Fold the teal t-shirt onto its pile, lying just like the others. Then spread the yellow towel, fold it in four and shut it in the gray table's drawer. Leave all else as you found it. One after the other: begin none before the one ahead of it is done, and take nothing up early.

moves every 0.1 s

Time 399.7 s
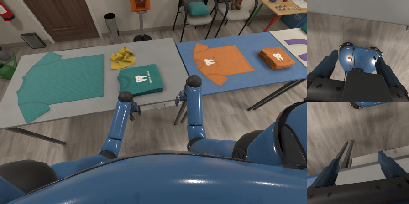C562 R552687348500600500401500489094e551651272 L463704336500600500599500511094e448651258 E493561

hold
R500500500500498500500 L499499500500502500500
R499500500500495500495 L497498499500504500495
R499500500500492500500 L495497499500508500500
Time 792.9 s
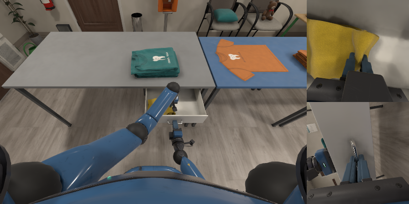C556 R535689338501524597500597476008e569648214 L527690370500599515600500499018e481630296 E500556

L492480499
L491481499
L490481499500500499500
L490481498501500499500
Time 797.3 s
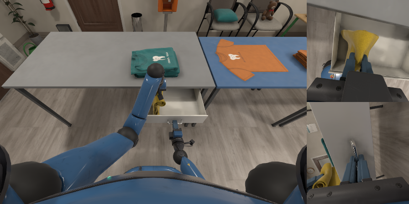C556 R535689338501524597500597476008e569648214 L508653369507597522600493499018e471636295 E500556

hold
hold
hold
L500497499
L501495499501500499500
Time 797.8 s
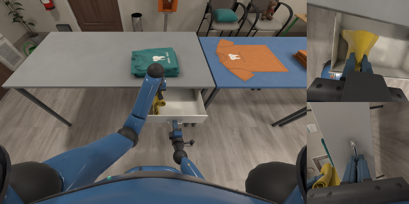C556 R535689338501524597500597476008e569648214 L507653369507597522600493499018e471636295 E500556

L501493500502500498500
L502492500502500498500
L502490499503500498500
L503489499503500498500
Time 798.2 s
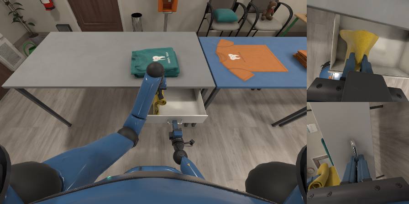C556 R535689338501524597500597476008e569648214 L508650369510596525599490498017e471636294 E500556

L502489499503500498500
L502488500503500498500
L502489500503500498500
L502491499502500498500
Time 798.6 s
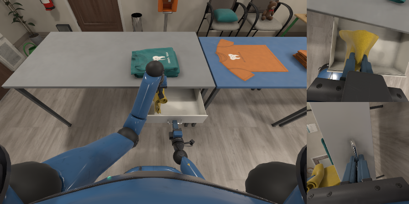C556 R535689338501524597500597476008e569648214 L509645369513595529599488498017e471636294 E500556

L502493499502500498500
L502494500
L501497500501501499500
hold
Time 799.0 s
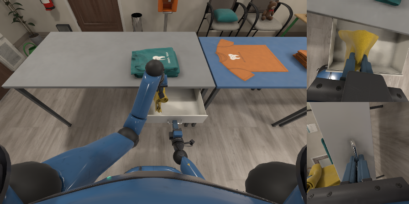C556 R535689338501524597500597476008e569648214 L510643369514594531599486497017e471636294 E500556

hold
hold
hold
hold
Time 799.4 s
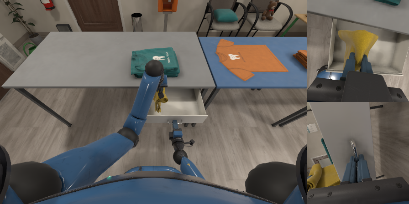C556 R535689338501524597500597476008e569648214 L510643369515594531599486497017e471636294 E500556

hold
hold
hold
hold
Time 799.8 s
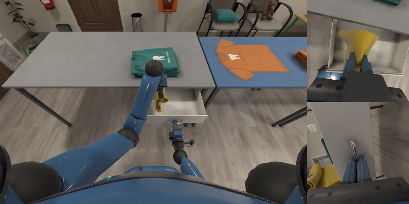C556 R535689338501524597500597476008e569648214 L510643369515594531599486497017e471636294 E500556

hold
hold
hold
hold
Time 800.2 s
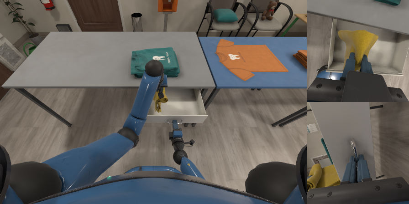C556 R535689338501524597500597476008e569648214 L510643369515594531599486497017e471636294 E500556

hold
hold
hold
hold
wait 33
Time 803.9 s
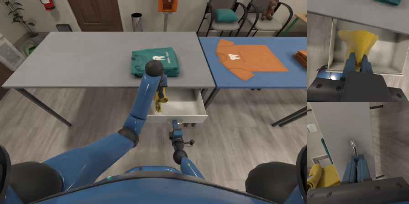C556 R535689338501524597500597476008e569648214 L510643369515594531599486497017e471636294 E500556

L496497499501500499500
L493495498502500497500
L489493498503500495500
L486492498504501494500
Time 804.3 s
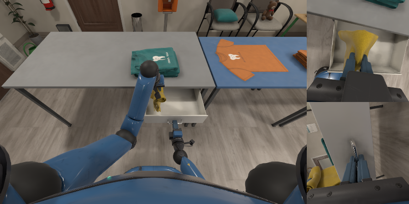C556 R535689338501524597500597476008e569648214 L506641368519592534598481496017e469638293 E500556

L483490497504501493500
L482489497504501492500
L481489497505501492500
L481490497505501493500
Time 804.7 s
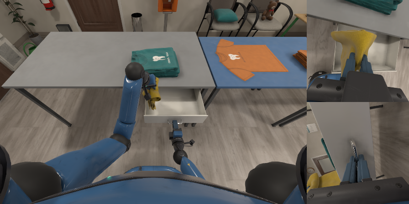C556 R535689338501524597500597476008e569648214 L498636367530586540595470493017e462641290 E500556

L480493498504501494500
L478496499502500495500
L478498499501500496500
L478499499502501497500
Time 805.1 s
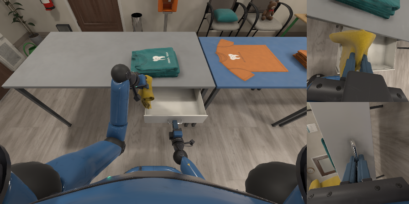C556 R535689338501524597500597476008e569648214 L489635367537583543593464491017e455644288 E500556

L478499499502501497500
L478498499501500496500
L478498499501500496500
L478499499502501496500
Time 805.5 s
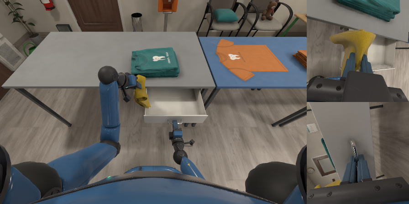C556 R535689338500524597500597476008e569648214 L479634367542580544590459489017e450645286 E500556

L478499499502501497500
L479499499501500497500
L485505499499500499500
L492513499497500503500
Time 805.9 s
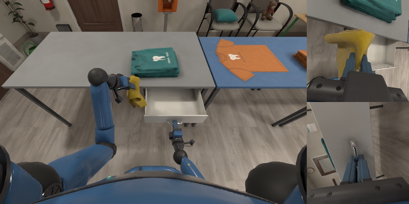C556 R535689338500524597500597476008e569648214 L471636367543579544589457489017e445646284 E500556

L497519500496500506500
L501522500495500507500
L502521500495499506500
L501518500495499506500
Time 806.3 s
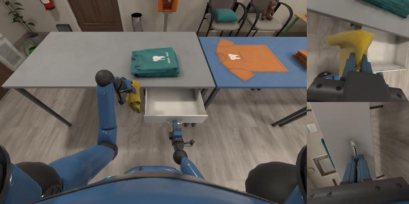C556 R535689338501524597500597476008e569648214 L471646367535586538593465493017e447646283 E500556

L501514500496500505500
L501510500498500503500
L500505499499500502500
hold
